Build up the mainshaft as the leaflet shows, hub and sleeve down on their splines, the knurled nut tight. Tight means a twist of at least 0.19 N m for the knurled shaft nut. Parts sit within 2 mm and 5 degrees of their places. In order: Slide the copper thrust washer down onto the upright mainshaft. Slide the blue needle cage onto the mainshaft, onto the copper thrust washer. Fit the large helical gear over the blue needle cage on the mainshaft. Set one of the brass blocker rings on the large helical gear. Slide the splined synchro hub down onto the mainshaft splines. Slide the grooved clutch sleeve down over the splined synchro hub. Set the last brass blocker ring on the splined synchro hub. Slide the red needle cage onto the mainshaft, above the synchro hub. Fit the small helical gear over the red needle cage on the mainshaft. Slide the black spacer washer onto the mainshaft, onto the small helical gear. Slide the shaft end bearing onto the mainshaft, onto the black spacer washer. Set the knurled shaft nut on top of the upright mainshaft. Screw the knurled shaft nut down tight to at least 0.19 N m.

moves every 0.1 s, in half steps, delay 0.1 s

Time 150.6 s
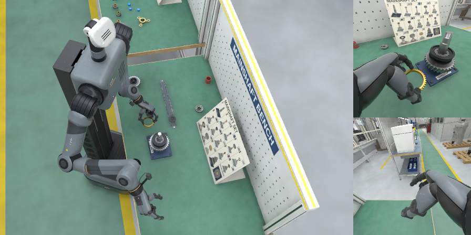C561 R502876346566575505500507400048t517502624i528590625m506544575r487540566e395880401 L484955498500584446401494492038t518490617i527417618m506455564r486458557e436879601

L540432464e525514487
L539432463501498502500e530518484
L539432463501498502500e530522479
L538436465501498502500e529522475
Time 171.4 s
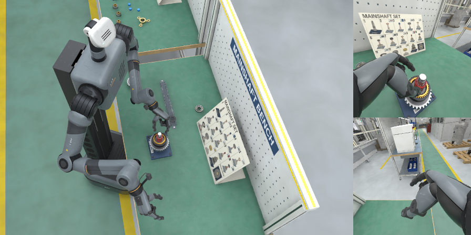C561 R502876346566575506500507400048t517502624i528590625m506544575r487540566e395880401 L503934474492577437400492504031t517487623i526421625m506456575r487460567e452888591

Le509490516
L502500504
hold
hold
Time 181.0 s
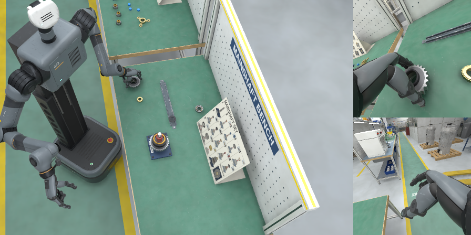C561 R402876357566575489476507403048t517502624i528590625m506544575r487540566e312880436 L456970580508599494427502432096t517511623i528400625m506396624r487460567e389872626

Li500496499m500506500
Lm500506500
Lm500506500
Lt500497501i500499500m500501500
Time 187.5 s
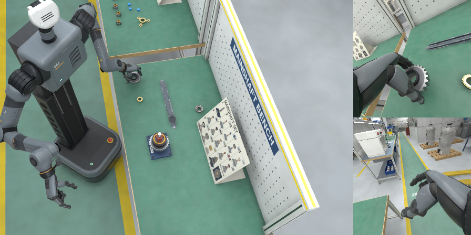C561 R402876357566575489476507403048t517502624i528590625m506544575r487540566e312880436 L456959581508599494427501432086t516507624i528404626m506405625r487458557e389866630

L499494498
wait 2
Lt503464502r500499499
L503492494
L508488482500504500500
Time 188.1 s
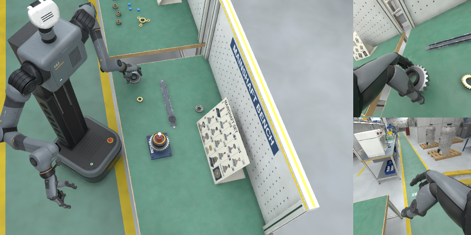C561 R402876357566575489476507403048t517502624i528590625m506544575r487540566e312880436 L456959581508599494427502432086t517507624i528404626m506405625r486457556e389866630

L514482467500506500500
L521478454500508500500
L527472444500512500500
L530470438500516500500e535522485
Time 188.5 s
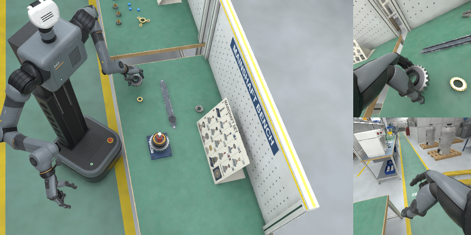C561 R402876357566575489476507403048t517502624i528590625m506544575r487540566e312880436 L460956573508599493424502436086t517506624i528403626m506405625r486457556e391870628

L531470433500518500500e541522484
L533470432499520498500e541524480
L533470432499522498500e540522478
L533468432500522500500e542520477
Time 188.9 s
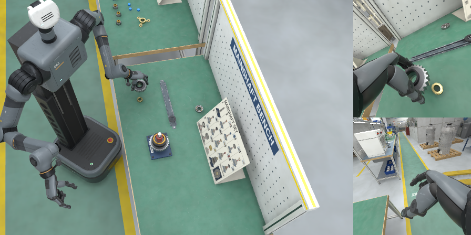C561 R402876357566575489476507403048t517502624i528590625m506544575r487540566e312880436 L468951558507599493415502447086t517506624i528403626m506405625r486457556e399875624

L533468432498522501500e544518476
L531468433498524501500e545514478
L531468433500526500500e546512475
L533468432499526498500e547512474
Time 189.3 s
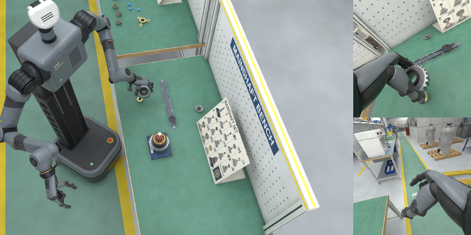C561 R402876357566575489476507403048t517502624i528590625m506544575r487540566e312880436 L475945543505599491407502463086t517506624i528403626m506405625r486457556e409879619

L532468434497524499500e546510472
L532468434498524501500e548508471
L533468432500526500500t502465502i499516502m500522498e549506469
L533468432499526498500e548506467
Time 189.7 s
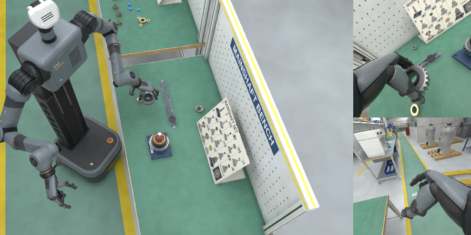C561 R402876357566575489476507403048t517502624i528590625m506544575r487540566e312880436 L483940528504599490402502481086t517506624i528403626m506405625r486457556e419882613

L531468433497526499500e547504465
L531468433498524501500e548502462
L531466433500524500500e548500458
L531466433499522498500e548498458
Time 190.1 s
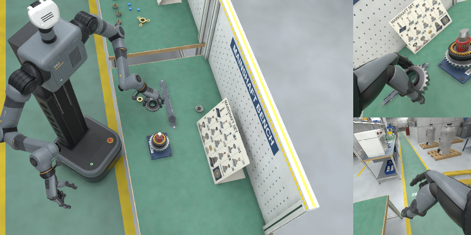C561 R402876357566575489476507403048t517502624i528590625m506544575r487540566e312880436 L491934513502599490400502500085t517506624i528403626m506405625r486457556e430883605

L531468433499522498500e547496456
L531468433498520501500e543494454
L531466433498520501500e541492450
L532466434499518498500e541490450
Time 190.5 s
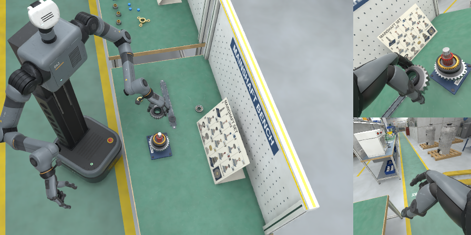C561 R402876357566575489476507403048t517502624i528590625m506544575r487540566e312880436 L498929498500599490401501517085t517506624i528403626m506405625r486457556e440883595

L528470439499514498500t501466502i499516502e535490451
L524472448499510498500e529490457
L517478461499508498500
L512482473500506500500
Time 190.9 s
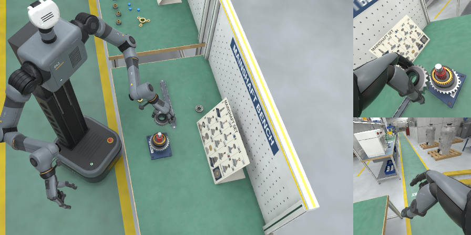C561 R402876356566575489476507403048t517502624i528590625m506544575r487540566e312880436 L505924485500599490404502527085t517506624i528404626m506405625r486457556e448881584

L507486485
L502488495
L498490501497500499500
hold
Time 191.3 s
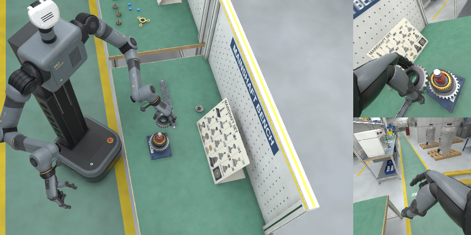C561 R402876357566575489476507403048t517502624i528590625m506544575r487540566e312880436 L506922482499599490404502529085t517506624i528404626m506405625r486457556e450880580

hold
hold
L498494501
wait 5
L496492502
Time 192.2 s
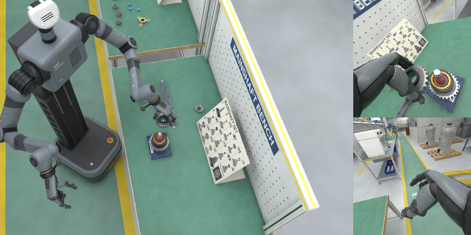C561 R402876357566575489476507403048t517502624i528590625m506544575r487540566e312880436 L506922482499599489404502529085t517506624i528404626m506405625r486457556e450880580

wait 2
L498492501
hold
L497492499
L495492487502500499500t502467503i499516502m499523498
L489492472
L485492456501500497500
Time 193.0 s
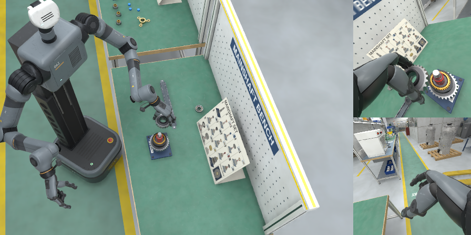C561 R402876357566575489476507403048t517502624i528590625m506544575r487540566e312880436 L505922481499599490404502529086t517507624i528404626m506405625r486457556e450880579

L484494450503500496500
L484492450
L484494459501500497500
L487502468
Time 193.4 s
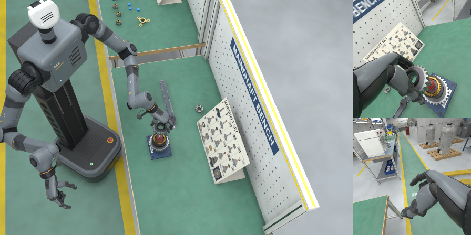C561 R402876356566575489476507403048t517502624i528590625m506544575r487540566e312880436 L503922470501600491404503529086t517508624i528404626m506406625r486457556e451881570

L492510477500500500500
L495522487e499500487
L496532497e497502495
L496532502e495506498
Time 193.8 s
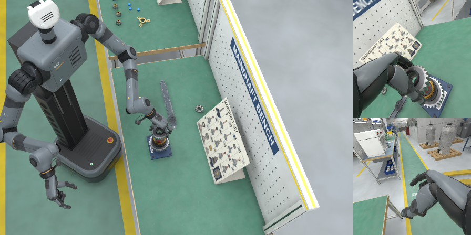C561 R402876357566575489476507403048t517502624i528590625m506544575r487540566e312880436 L501927465501600492404504529086t517508624i528404626m506406626r486457556e450881564

L498524501e495506498
L496518502e496504497
L496514502e497502499
L498516501e496502497
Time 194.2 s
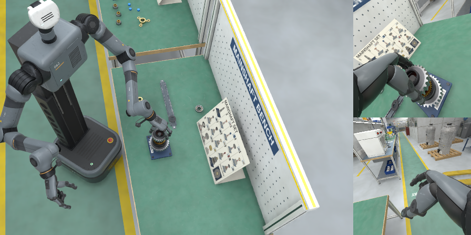C561 R402876357566575489476507403048t517502624i528590625m506544575r487540566e312880436 L501934465501600492404504529086t517508624i528404626m506406626r486457556e449882564

L498524501e494504497
L498526501e493504495
L496526502e494504497
L496520502e495504496
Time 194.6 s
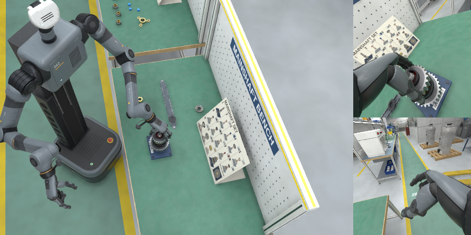C561 R402876357566575489476507403048t517502624i528590625m506544575r487540566e312880436 L501940465501600492404504529086t517508624i528404626m506406626r486457556e447883563

L496512502e498502496
L496502502e499500498
hold
L496494502
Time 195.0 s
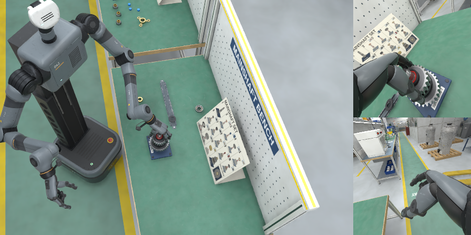C561 R402876357566575489476507403048t517502624i528590625m506544575r487540566e312880436 L501944465501600492404504529086t517507624i528404626m506405626r486457556e447884562

hold
L498500501t501475504i500512502m499517499
Lt500492502i500504501m500506500
L496498502t500499500i500499500m500499500
Lt501500500m500499500
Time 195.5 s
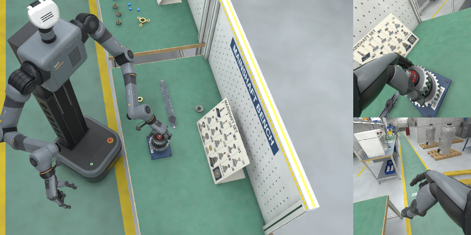C561 R402876357566575489476507403048t517502624i528590625m506544575r487540566e312880436 L501944465501600491404504529088t517509623i528403626m506405626r486457556e447884562

Lt500501500i500499500m500499500
Lt500502499m500498500
Lt500503499i500498499m500493500r500501502
Li501495498m500489499r500501505
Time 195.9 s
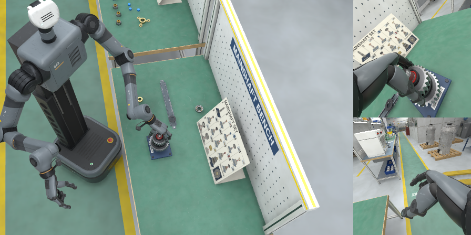C561 R402876357566575489476507403048t517502624i528590625m506544575r487540566e312880436 L501944465501600491404504529093t517511623i528401626m506402626r486457556e446884562

Li501493498m500493499r500501505
Li501492497r500501505
Lr500501505
Li500497499r500501504
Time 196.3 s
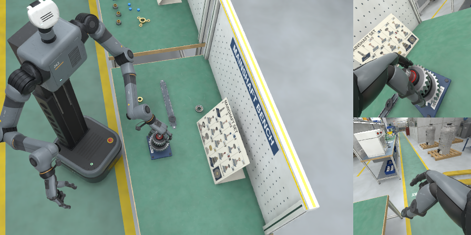C561 R402876357566575489476507403048t517502624i528590625m506544575r487540566e312880436 L501944465501600491404504529096t517512622i529396624m506393625r487458562e446884562

Lr500501503
hold
hold
hold
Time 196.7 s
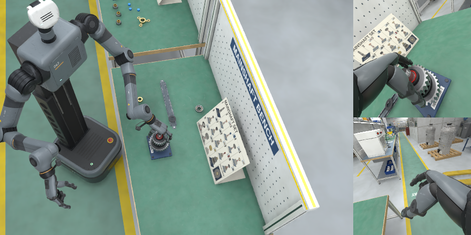C561 R402876357566575489476507403048t517502624i528590625m506544575r487540566e312880436 L501944465501600491404504529096t517513622i529393623m506393625r487460566e446884562

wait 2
L500498500
L501488502
L501476506
L503468510
L506464515
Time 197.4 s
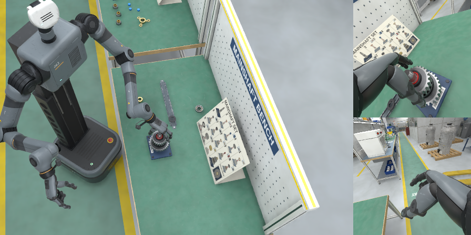C561 R402876357566575489476507403048t517502624i528590625m506544575r487540566e312880436 L501940466501600491404504529096t517513622i529393623m506393625r487460566e447883563

L510468531
L513476545
L511488542e508494539
L509494529
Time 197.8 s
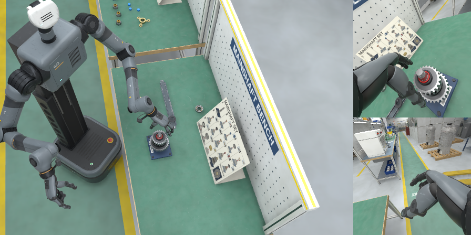C561 R402876357566575489476507403048t517502624i528590625m506544575r487540566e312880436 L503934473501600491404504529096t517513622i529393623m506393625r487460566e448883570

L506500515
hold
L500500500
hold
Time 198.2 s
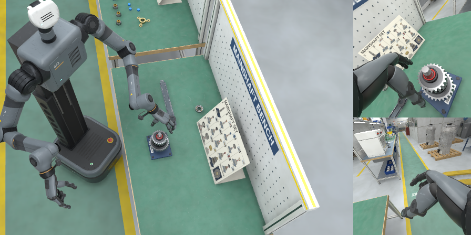C561 R402876357566575489476507403048t517502624i528590625m506544575r487540566e312880436 L504934476501600491404504529096t517513622i529393623m506393625r487460566e449882573

hold
hold
hold
L502502499
hold
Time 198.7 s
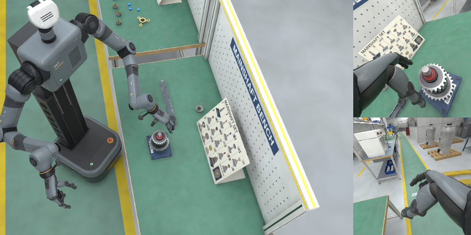C561 R402876357566575489476507403048t517502624i528590625m506544575r487540566e312880436 L504934476501600491404504529096t517513622i529393623m506393625r487460566e449882573

hold
hold
hold
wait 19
L500480500
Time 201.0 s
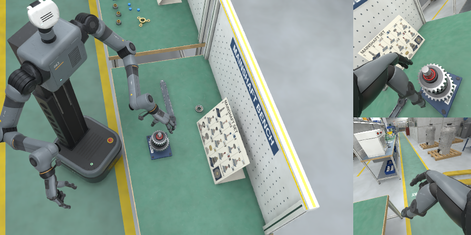C561 R402876357566575489476507403048t517502624i528590625m506544575r487540566e312880436 L504934476501600491404504529096t517513622i529393623m506393625r487460566e449882573

L500456500
L501432502
L501414502
L500402500e526476502
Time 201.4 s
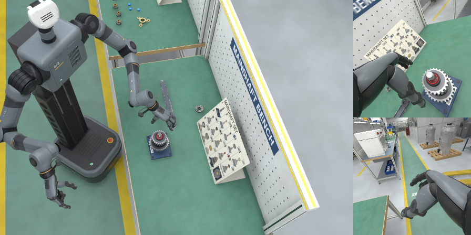C561 R402876357566575489476507403048t517502624i528590625m506544575r487540566e312880436 L505923476501600491404504529096t517513622i529393623m506393625r487460566e450881574

L502396499
L502396499
L502396499
L500404500
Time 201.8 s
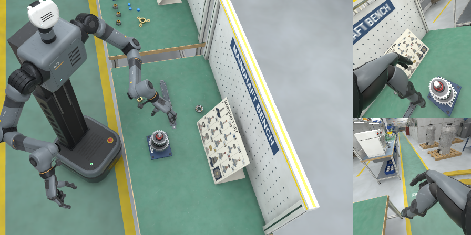C561 R402876357566575489476507403048t517502624i528590625m506544575r487540566e312880436 L505900476502600491404504529096t517513622i529393623m506393625r487460566e455876574

L500412500e526472486
L500432500
L500454500
L500478500
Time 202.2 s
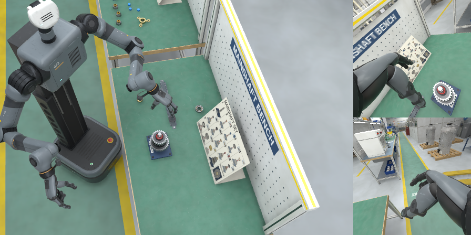C561 R402876357566575489476507403048t517502624i528590625m506544575r487540566e312880436 L504883476501600491404504529096t517513622i529393623m506393625r487460566e460871571

hold
hold
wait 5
R500508500e500508500 L500508500e500506500
R500520500e500520500 L500518500e500518500
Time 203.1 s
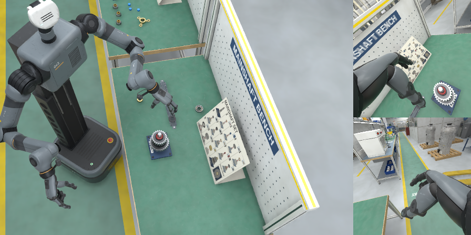C561 R402876357566575489476507403048t517502624i528590625m506544575r487540566e312880436 L504882476501600491404504529096t517513622i529393623m506393625r487460566e461870570

R500532500e500532500 L501530502e500532500
R500542500e500540500 L503542501e500540500
R500550500e500544504 L500552500e498544501
R500548500e500544504 L500548500e498544501
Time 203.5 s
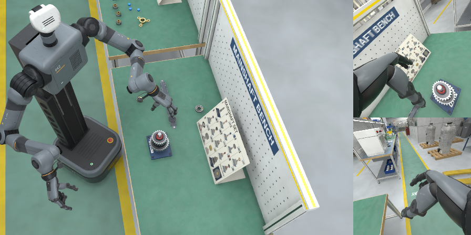C561 R402885357566575489476507403048t517502624i528590625m506544575r487540566e312886436 L505890476501600491404504529096t517513622i529393623m506393625r487460566e461876570

R500546500e499542503 L500544500e498542501
R498540501e500540500 L500538500e500540500
R498538501e500540500 L500538500e500540500
R500538500e500540500 L500538500e500540500
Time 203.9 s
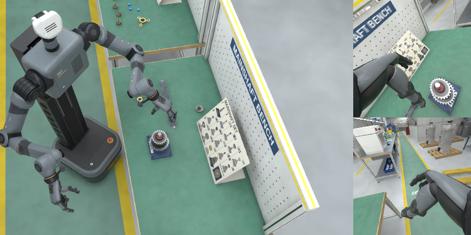C561 R402894357566575489476507403048t517502624i528590625m506544575r487540566e312896437 L505900476501600491404504529096t517513622i529393623m506393625r487460566e461886571

R500540500e500540500 L500540500e500540500
R500540500e500540500 L500540500e500540500
R500540500e500540500 L500540500e500540500
R501536502e499538498 L500536500e502538499
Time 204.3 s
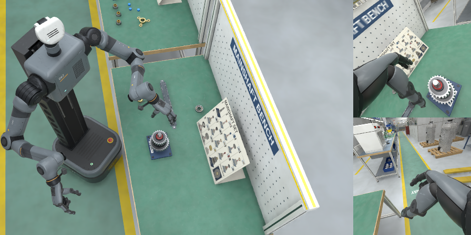C561 R402903357566575489476507403048t517502624i528590625m506544575r487540566e312905437 L505909476501600491404504529096t517513622i529393623m506393625r487460566e461894571

R501536502e499540498 L500536500e502538499
R500540500e500542500 L500540500e500542500
R500542500e500542500 L500542500e500542500
R500534500e501540497 L500536500e502540499
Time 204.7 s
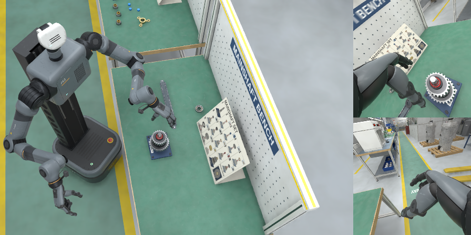C561 R402912357566575489476507403048t517502624i528590625m506544575r487540566e312914437 L505918476501600491404504529096t517513622i529393623m506393625r487460566e461903571

R500524500e502532495 L500524500e504532498
Re500516496 Le502516499
hold
hold
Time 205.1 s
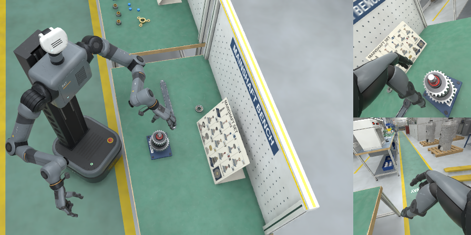C561 R402916357566575489476507403048t517502624i528590625m506544575r487540566e312920436 L505922476501600491404504529096t517513622i529393623m506393625r487460566e461910570

hold
hold
R500502500 L500502500
hold
hold
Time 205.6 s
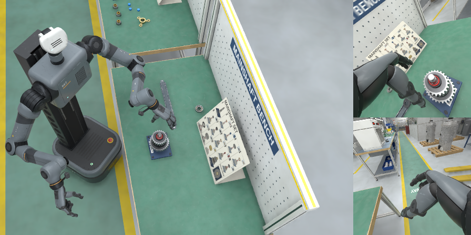C561 R402916357566575489476507403048t517502624i528590625m506544575r487540566e312920436 L505922476501600491404504529096t517513622i529393623m506393625r487460566e461910570

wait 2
Li500501500m500505500
Lm500525496
Lm500550479
Lm500553457
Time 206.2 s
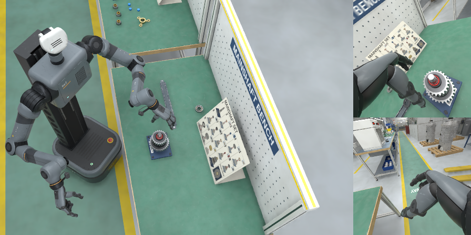C561 R402916357566575489476507403048t517502624i528590625m506544575r487540566e312920436 L505922476501600491404504529093t517513622i529395623m506412623r487460566e461910570

Lm500533461
hold
Lm500503493
Lm500501494
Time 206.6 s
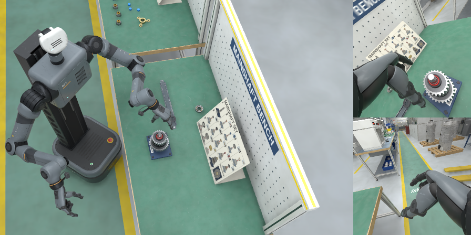C561 R402916357566575489476507403048t517502624i528590625m506544575r487540566e312920436 L505922476501600491404504529071t517513622i529394623m506456580r487460566e461910570

Lm500500495
hold
hold
hold
L504512516498498501500t500491502i499508502
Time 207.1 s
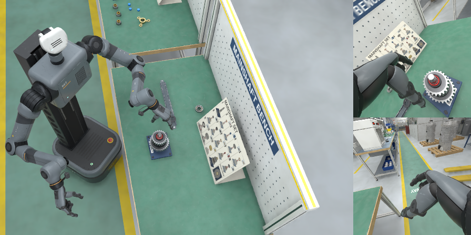C561 R402916357566575489476507403048t517502624i528590625m506544575r487540566e312920436 L505922476501600491404504529071t517513622i529394623m506456575r487460566e461910570

L511526533494496501500t500486502i499514502
L518542549489492504500t500484498i499516498
L524554564483488507500t500488494i499512494
L527560574479486507500t500489488i499511488
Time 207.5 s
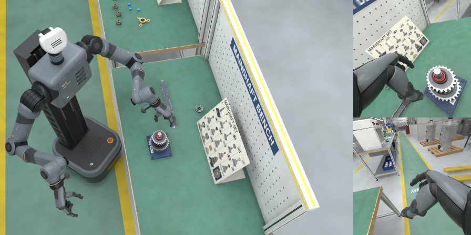C561 R402916357566575489476507403048t517502624i528590625m506544575r487540566e312920436 L507929484500599485403503524046t517496623i527411623m506456575r487460566e458913577

L527564579474484507500t500496493i500504493
L526564577473482508500t500497493i500504493
L526564577474480510500t500498500i500502500
L528566576474480510500t500490499i499509498m500500497r500500498e440514558
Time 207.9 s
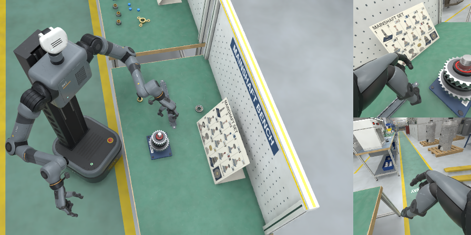C561 R402916357566575489476507403048t517502624i528590625m506544575r487540566e312920436 L513942500497594466401501512034t517489612i527420613m506456575r487460566e445919594

L528566576474482507500t500498500i500502500m500500499r500500501e444510551
L526562572478484505500t500494498i500506498m500500498r500500499
L523556567482488505500t500491498i499508497m500500497r500500497
L518542549489492504500t500490498i499509497r500500497
